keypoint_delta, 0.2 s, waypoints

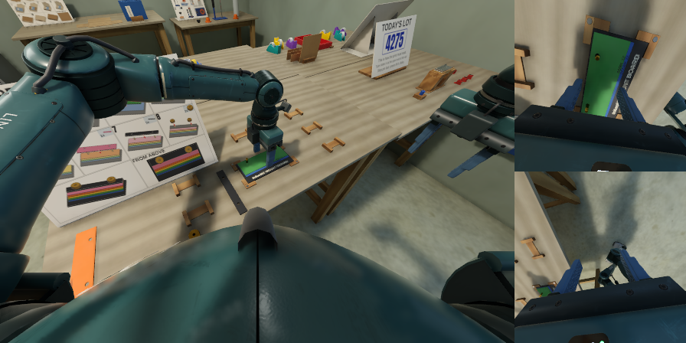R 372 264 245, 0 100 0, 52 0 -85, 70. L 18 391 374, -1 100 0, 52 0 -86, 64. Base. Head 0 52. Camera 417, 0 78 62, 100 0 0

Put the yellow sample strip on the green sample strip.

R500500499500500501500500501 L486469494502500501498500499
